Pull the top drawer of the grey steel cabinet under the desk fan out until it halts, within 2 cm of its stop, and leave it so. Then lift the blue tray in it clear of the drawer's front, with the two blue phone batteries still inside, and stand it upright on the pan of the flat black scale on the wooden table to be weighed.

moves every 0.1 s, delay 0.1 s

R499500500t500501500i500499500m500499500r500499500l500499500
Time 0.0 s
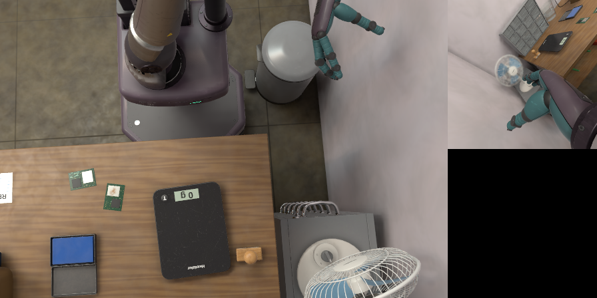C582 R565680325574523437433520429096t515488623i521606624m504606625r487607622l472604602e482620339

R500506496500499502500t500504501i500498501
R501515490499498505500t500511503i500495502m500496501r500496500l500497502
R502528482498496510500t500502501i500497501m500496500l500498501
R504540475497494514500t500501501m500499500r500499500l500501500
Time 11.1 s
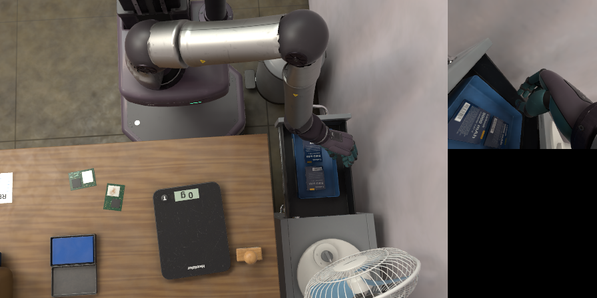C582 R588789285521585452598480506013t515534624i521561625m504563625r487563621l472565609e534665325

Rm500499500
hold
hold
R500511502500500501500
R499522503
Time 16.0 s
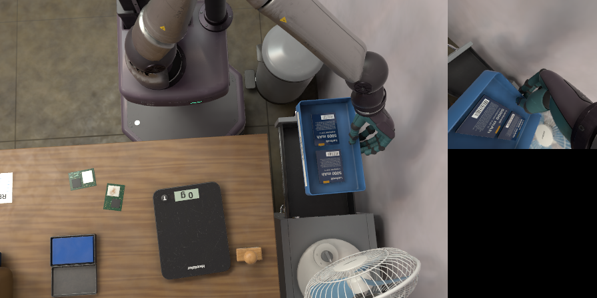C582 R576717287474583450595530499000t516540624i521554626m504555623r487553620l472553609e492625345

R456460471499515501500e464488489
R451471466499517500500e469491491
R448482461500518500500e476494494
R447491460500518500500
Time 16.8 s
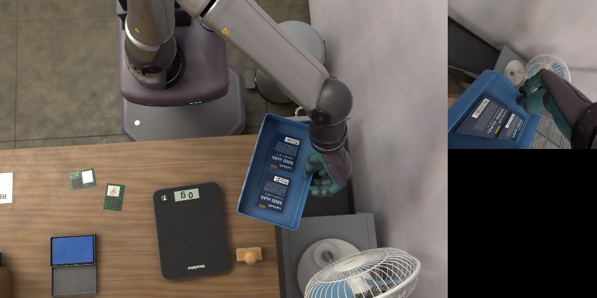C582 R543701262457583464588529462000t516540624i521554626m504555623r487553620l472553609e473618339

R448511458500518500500
R447511458500518500500
R448511457499518500500
R447511457499518500500
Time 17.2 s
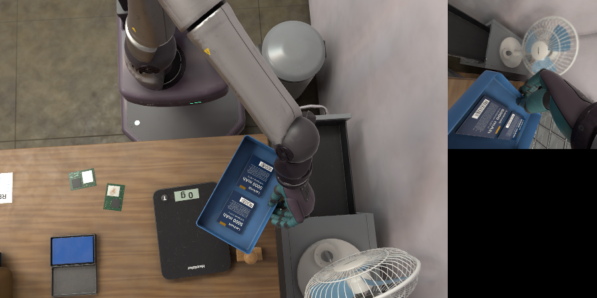C582 R525705247451583474578528444000t516540624i521554626m504555623r487553620l472553609e474619337

R448511457499518500500e523506485
R447511458499518500500e525508481
R449513459499518500500e526510476
R451517461500518500500e525513471
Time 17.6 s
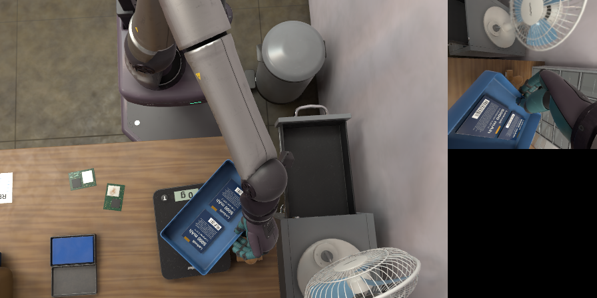C582 R507709232447583484564527428000t516540624i521554626m504555623r487553620l472553609e482621331

R457524465500518500500e527516468
R464529471499517500500e528518467
R475530481499514500500e525517473
R486527489499510500500e521514480
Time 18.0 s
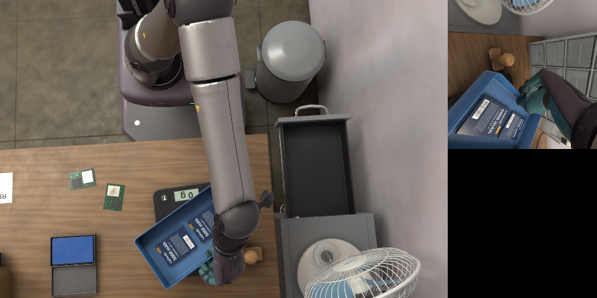C582 R491717219445583496546527416000t516540624i521554626m504555623r487553620l472553609e491626321

R494517496e513510489
R497508500500502500500e507505495
hold
R499499501
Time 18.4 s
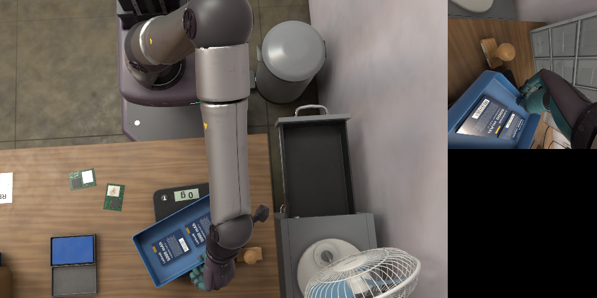C582 R488725216445583501539526412000t516540624i521554626m504555623r487553620l472553609e496629316

hold
R499500501
R498505502
R496511503499499500500
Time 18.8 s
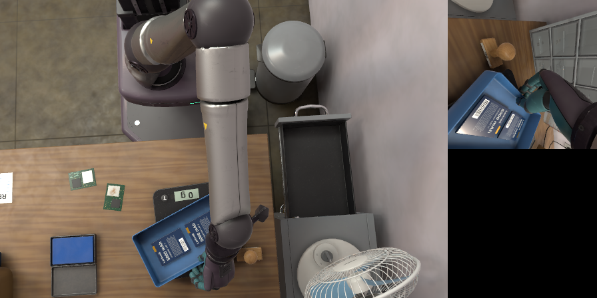C582 R488725216445583501539526412000t516540624i521554626m504555623r487553620l472553609e497629316

R496513502
R497512502
R498510502
R499508501
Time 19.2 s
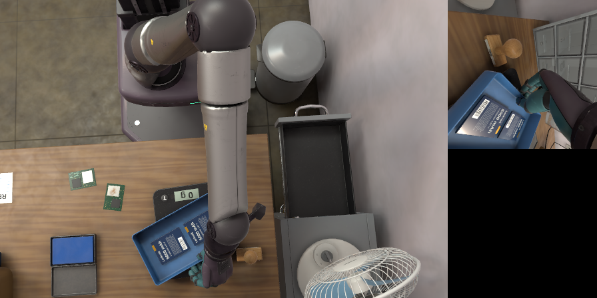C582 R487729217445584499539525412000t516540624i521554626m504555623r487553620l472553609e497630315

hold
hold
hold
R499501501t501509497i499493497
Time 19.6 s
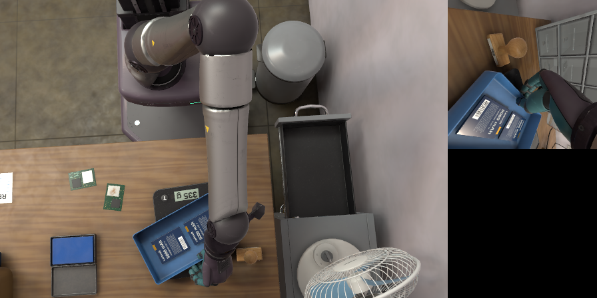C582 R487731217445584499540525412000t515540624i521554626m504555623r487553620l472553609e498631314

Rt501500500i500500501
Rt500498500i500502500m500502500r500502500l500502500
Rt500496500i500504500m500505500r500505500l500505500
Rt500492500i500512500m500508501r500509501l500511500
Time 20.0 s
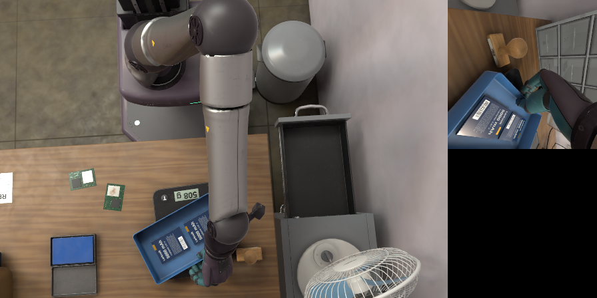C582 R487731217445584499540525412002t515538624i521555627m504555623r487553620l472553609e498631314

Rt500492500i500512498m500505502r500508501
Rt500494500i501513498m500503502r500506501l500508500
R499500501499500500500t500498500i501510498
Ri501507499m500501501
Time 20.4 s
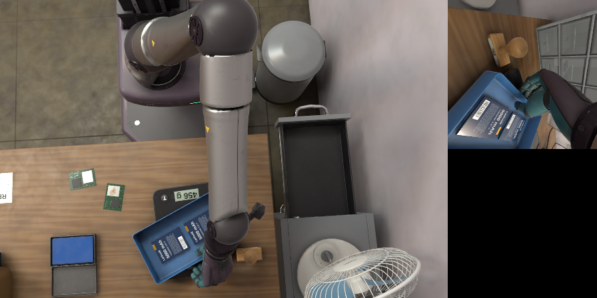C582 R487731217445583499539525412018t515530624i521564624m504562625r487563621l473565609e498631314

hold
R499494501t500498500i500506501m500503500r500503500l500503500
R498483502i500505502
R498468504500499500500t500495500i500505502m500505500r500505500l500505500
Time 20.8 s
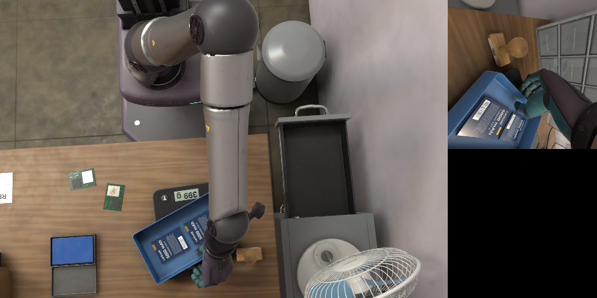C582 R487731217445583499539525411021t515530624i521569623m504564625r487564621l473566609e498631314

R497454508499498499500i500499501m500504500r500504500
R496446515497494497500t500496500m500504500r500504500l500504500
R494443523493490495500
R492445528491487493500t500488500i500509500m500512500r500512500l500512500
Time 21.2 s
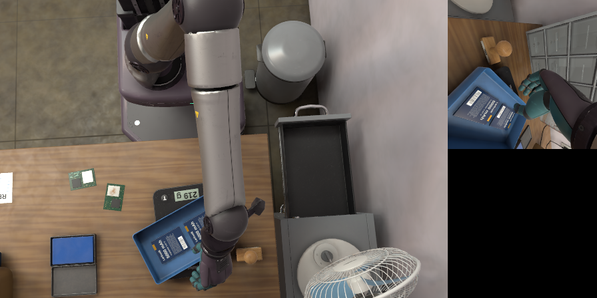C582 R486715220447584494544522413030t515525624i521571625m504569625r487570621l473572609e485622326

R491450530491485492500t500477500i500522500m500523500r500523500l500519500
R491458527492486493500t500467499i500532500m500533500r500527502l499525496
R493468522494489494500t500473498i500526499m500527500r500522500l500519494
R495478516496492496500r500512499
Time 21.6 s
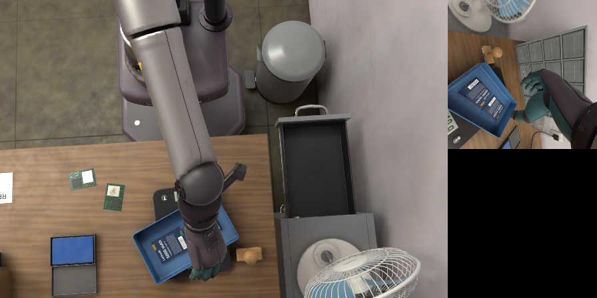C582 R484700228456587478558509419073t515504625i521592626m504591626r487591622l472592608e461617337

R497487509r500509499l500507496
hold
hold
hold
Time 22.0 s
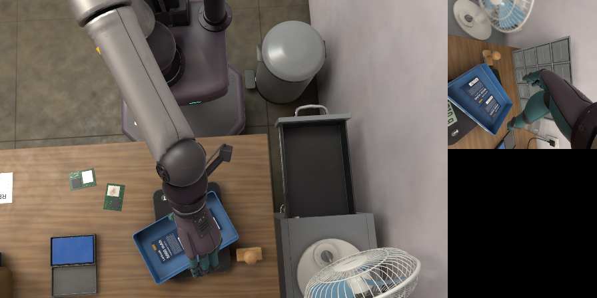C582 R483694232461588472564504423096t515488623i521606624m504607626r487606622l473602603e444617339

hold
hold
hold
hold
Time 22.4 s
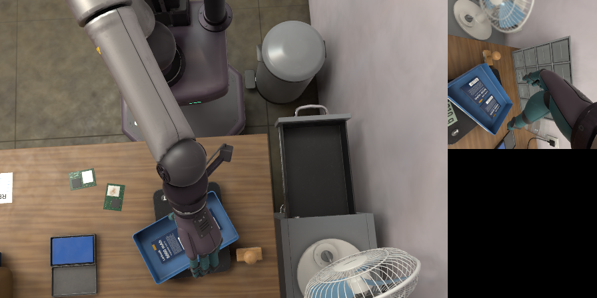C582 R483694232461588473564505423096t515488623i521606624m504607626r487607622l473602603e444617339

hold
hold
hold
hold
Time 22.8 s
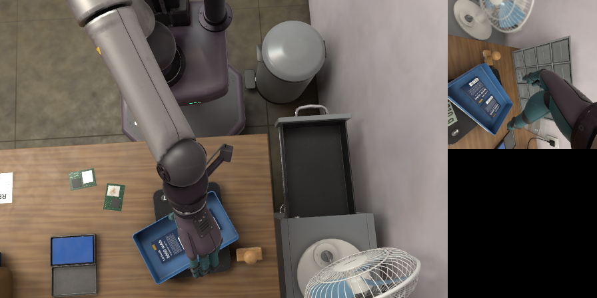C582 R483694232461588473564505423096t515488623i521606624m504607626r487607622l473602603e445617339

done
